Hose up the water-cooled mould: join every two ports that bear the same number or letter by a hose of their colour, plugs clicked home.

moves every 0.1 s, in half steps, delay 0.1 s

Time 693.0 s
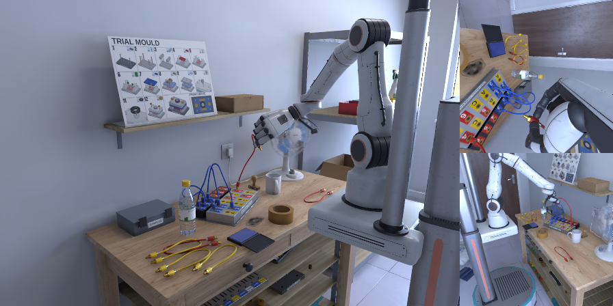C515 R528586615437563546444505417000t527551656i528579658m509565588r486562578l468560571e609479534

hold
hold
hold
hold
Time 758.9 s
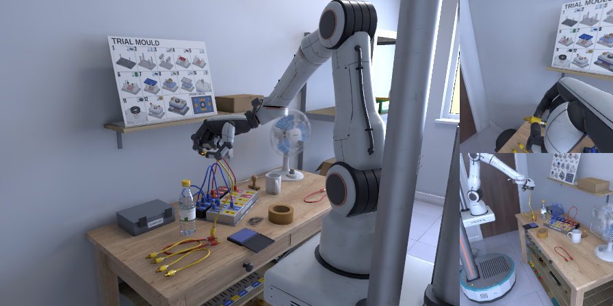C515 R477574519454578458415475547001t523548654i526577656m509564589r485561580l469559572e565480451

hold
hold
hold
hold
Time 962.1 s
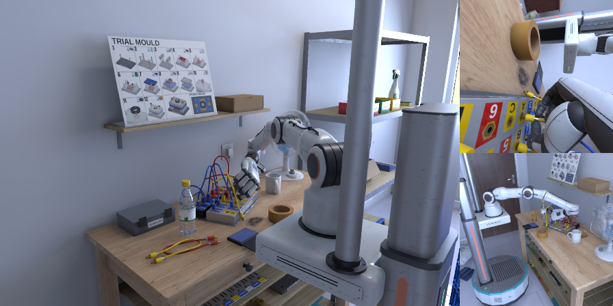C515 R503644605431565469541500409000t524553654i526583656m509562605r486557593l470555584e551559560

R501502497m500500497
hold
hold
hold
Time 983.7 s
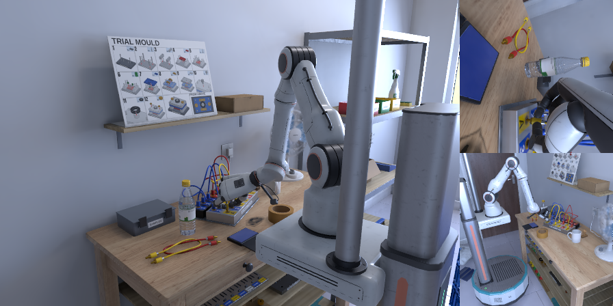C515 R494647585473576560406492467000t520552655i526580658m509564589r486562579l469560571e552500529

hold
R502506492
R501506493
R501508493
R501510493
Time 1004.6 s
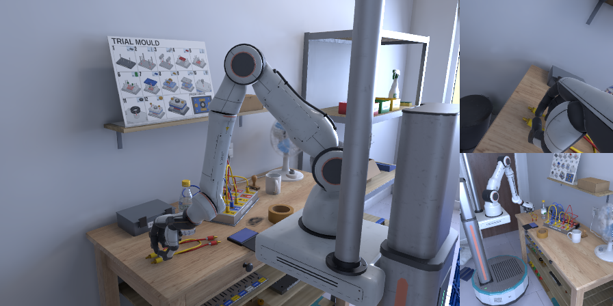C515 R441656505473596496434485573000t525560654i525586657m509561604r486557593l470555584e511501483

Ri501494500
Ri501494500
Ri501494500
Ri500498499l501500500
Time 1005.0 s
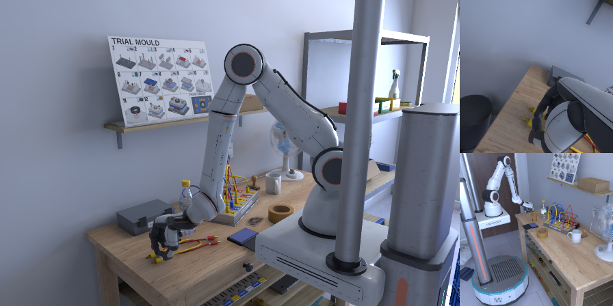C515 R441656505473596496434485573000t524560655i526579657m509562605r486557594l469555585e511501483

Rt500503499i500497498m500500498r500501498l501500498
Rm500500496r500500496l501500496
Rm500500495r500500496
Rt501502499m500500495r500500496l500500496
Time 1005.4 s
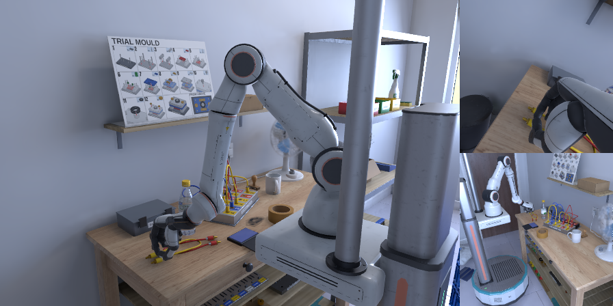C515 R441656505473596496434485573000t524560655i526578657m509562602r486557591l470556582e511501483

Rm500500496r500501497l500501497
Rr500501497
Rr499501498
Rt500501499i500498499
Rt500496499i500503499m500500502r500500502l500500501
Rt500487501i499510499m500499505r500500503l501499503
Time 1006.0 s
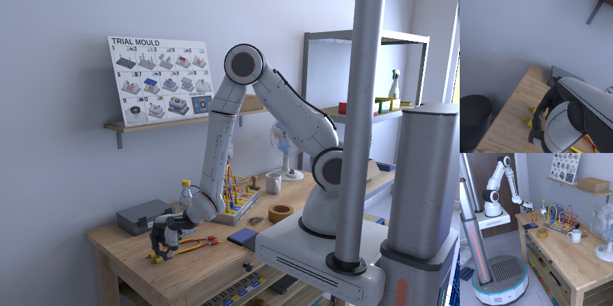C515 R441656505473596496434485573000t524560655i526578657m509562597r486558586l470557579e511501483

Rt500483501i498513500m500500507l501498504
Rt500487500i498510500m500499505r500500503l501499504
Ri499505500m500501503r500500503
Rr500500503l500500502
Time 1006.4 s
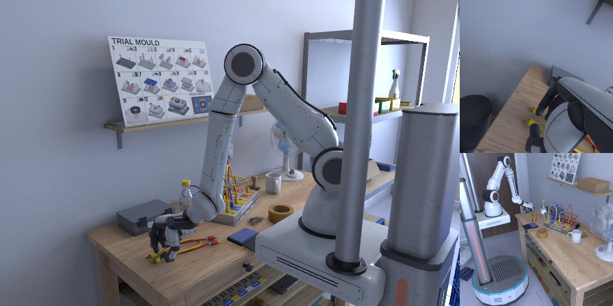C515 R441656505473596496434485573010t524544655i525590656m509561604r486558590l470555583e511501483

Rr500500502
hold
hold
R504494503
R511480508
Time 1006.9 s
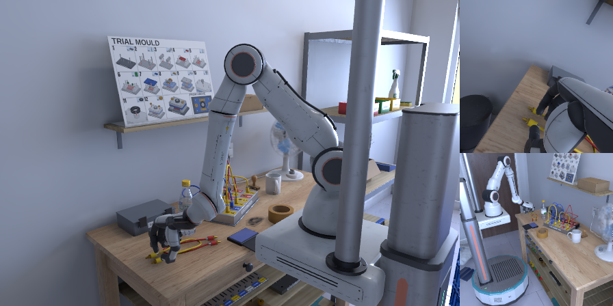C515 R441656505473596496434485573014t524542654i524592656m509562605r486558593l470555585e511501483

R518466513
R521462513
R518464513
R512478509
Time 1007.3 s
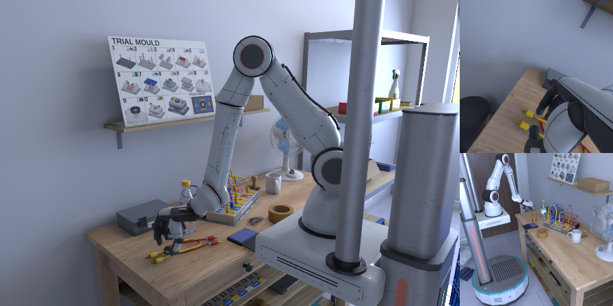C515 R444649507473596496434484573014t524542654i524592656m509562605r486558593l470555585e516496483

hold
hold
hold
R494516497498502508500
R486534492495506516500
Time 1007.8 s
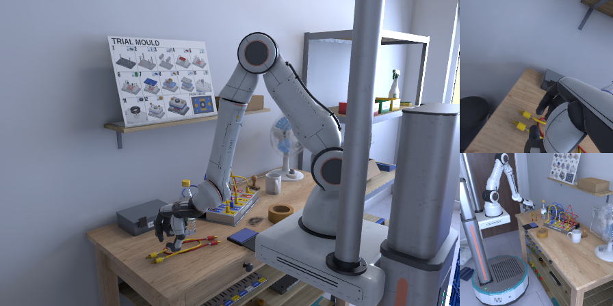C515 R445648508473596496434485573014t524542654i524592656m509562605r486558593l470555585e519494484

R485542490494506519500
R487540493494506517500
R493534495497504511500
R495528496
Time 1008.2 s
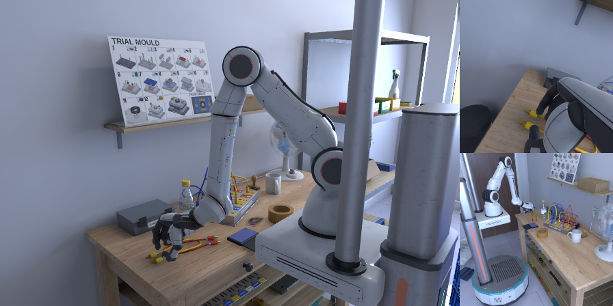C515 R441656506462592493439480577014t524542654i524592656m509562605r486558593l470555585e508503485

R497520499
R502514499
R506508494497498499500
R510504490496496497500
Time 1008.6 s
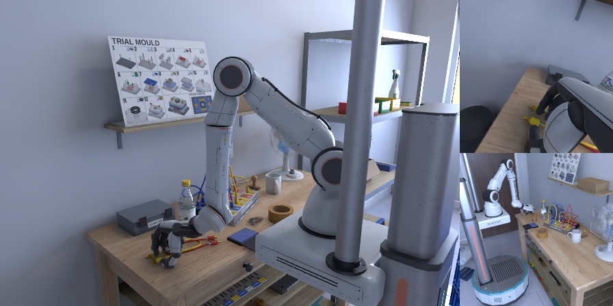C515 R440661506460591493440479577013t524542654i524592656m509562605r486558593l470555585e503509485

R514506488493490495500
R514506488491486491500
R510506492t499496502
R507504496496496497500
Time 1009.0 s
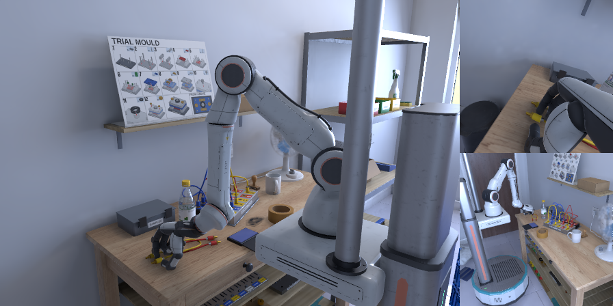C515 R442662503464592486434485574011t525545653i524592656m509562605r486558593l470555585e505507487

Rt498495503
Rt498494503i500499500
Rt499499502i500501500
R502502504t499502501
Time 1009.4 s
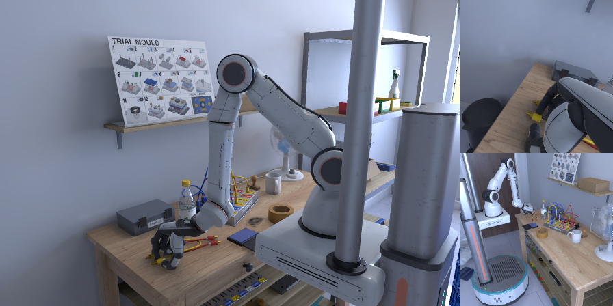C515 R442662502465592484433487573011t525545653i524592656m509562605r486558593l470555585e506507488

R499502507t499503501
R498502508
Rt499502501
hold
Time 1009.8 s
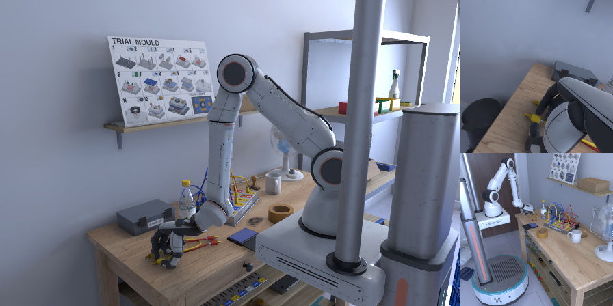C515 R441662503465592484433487573008t525548654i525592656m509562605r486558593l470555585e506507489

Rt499501501
hold
Rt499501500
Rt499501500
